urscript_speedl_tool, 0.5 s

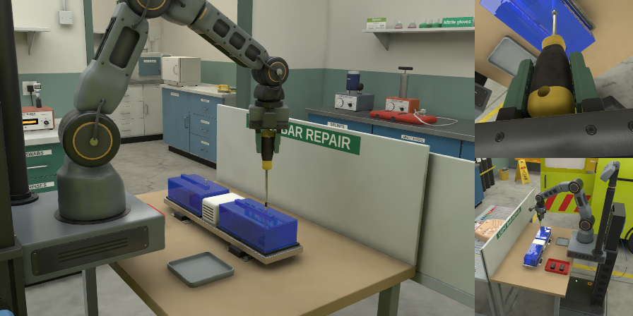R 79 244 1135, 0 100 1, 100 0 1, 33. Base. Camera 513, 0 23 97, 100 -2 0

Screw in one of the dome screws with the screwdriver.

speedl(in_tool([0.004, 0.000, 0.000, -0.01, 0.00, 2.09]), a=5)
rq_move(211)
set_base([0.000, 0.000, 0.000])
